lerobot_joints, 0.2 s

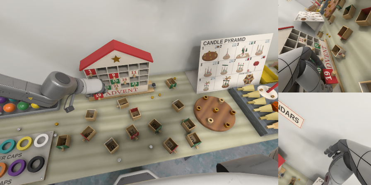R joints 84 76 -31 91 -98 103 -148, 580 -325 581, 0 0 -100, 100 0 0, 104, tips 9 -10 133, 25 112 135, 7 113 135, -11 113 131. L joints 89 57 -127 117 -14 -22 73, 564 114 109, 40 8 -91, -19 98 0, 25, tips 14 -21 134, 16 -76 135, 7 -48 67, -12 -47 60. Torso joints 749. Base. Camera 129 -14 659, 59 -11 -80, -18 -98 0
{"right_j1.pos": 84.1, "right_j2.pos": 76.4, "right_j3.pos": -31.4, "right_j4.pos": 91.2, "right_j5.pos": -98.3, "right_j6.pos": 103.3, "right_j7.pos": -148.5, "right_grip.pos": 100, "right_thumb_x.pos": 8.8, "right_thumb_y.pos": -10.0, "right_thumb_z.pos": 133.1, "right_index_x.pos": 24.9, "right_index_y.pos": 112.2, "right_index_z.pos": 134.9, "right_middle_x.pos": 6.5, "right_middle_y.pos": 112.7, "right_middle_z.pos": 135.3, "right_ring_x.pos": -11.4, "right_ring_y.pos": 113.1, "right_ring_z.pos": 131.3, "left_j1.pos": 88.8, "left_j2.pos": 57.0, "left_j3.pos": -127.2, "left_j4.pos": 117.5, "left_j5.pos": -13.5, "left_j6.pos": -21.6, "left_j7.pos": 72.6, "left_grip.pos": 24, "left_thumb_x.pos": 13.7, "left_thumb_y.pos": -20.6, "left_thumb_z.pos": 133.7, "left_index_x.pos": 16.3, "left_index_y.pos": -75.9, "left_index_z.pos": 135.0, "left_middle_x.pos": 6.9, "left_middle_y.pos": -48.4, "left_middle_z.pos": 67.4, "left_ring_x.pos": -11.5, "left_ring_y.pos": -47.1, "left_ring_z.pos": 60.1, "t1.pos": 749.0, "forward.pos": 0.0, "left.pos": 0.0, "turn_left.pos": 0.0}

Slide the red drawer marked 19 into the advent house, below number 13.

{"right_j1.pos": 84.1, "right_j2.pos": 76.4, "right_j3.pos": -31.4, "right_j4.pos": 91.2, "right_j5.pos": -98.3, "right_j6.pos": 103.3, "right_j7.pos": -148.5, "right_grip.pos": 100, "right_thumb_x.pos": 8.8, "right_thumb_y.pos": -9.9, "right_thumb_z.pos": 133.1, "right_index_x.pos": 24.9, "right_index_y.pos": 112.2, "right_index_z.pos": 134.9, "right_middle_x.pos": 6.5, "right_middle_y.pos": 112.7, "right_middle_z.pos": 135.4, "right_ring_x.pos": -11.4, "right_ring_y.pos": 113.1, "right_ring_z.pos": 131.4, "left_j1.pos": 87.1, "left_j2.pos": 57.8, "left_j3.pos": -126.0, "left_j4.pos": 117.1, "left_j5.pos": -17.3, "left_j6.pos": -21.5, "left_j7.pos": 70.6, "left_grip.pos": 10, "left_thumb_x.pos": 14.5, "left_thumb_y.pos": -35.1, "left_thumb_z.pos": 130.9, "left_index_x.pos": 18.0, "left_index_y.pos": -61.7, "left_index_z.pos": 131.9, "left_middle_x.pos": 6.9, "left_middle_y.pos": -48.2, "left_middle_z.pos": 68.2, "left_ring_x.pos": -11.6, "left_ring_y.pos": -47.1, "left_ring_z.pos": 60.1, "t1.pos": 748.9, "forward.pos": 0.0, "left.pos": 0.0, "turn_left.pos": 0.0}
